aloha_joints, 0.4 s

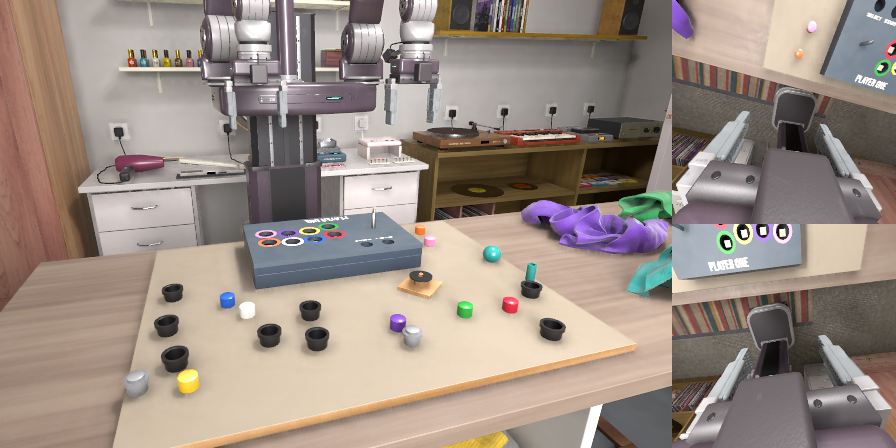R joints -5 2 31 122 0 26 4, 299 -164 243, 1 0 -100, 0 -100 0, 94. L joints -5 17 20 112 0 32 5, 373 164 246, 1 0 -100, 0 -100 0, 94. Torso joints 842. Base. Camera 1223 -342 353, -88 34 -34, 36 93 0
[-0.083, 0.297, 0.347, 1.951, 0.003, 0.560, 0.080, 1.00, -0.080, 0.033, 0.541, 2.135, 0.002, 0.445, 0.078, 1.00, 0.842, 0.000, 0.000, 0.000]

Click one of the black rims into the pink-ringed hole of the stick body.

[-0.096, 0.286, 0.349, 1.964, -0.003, 0.553, 0.098, 1.00, -0.067, 0.023, 0.546, 2.149, 0.009, 0.435, 0.059, 1.00, 0.842, 0.072, -0.039, -0.055]
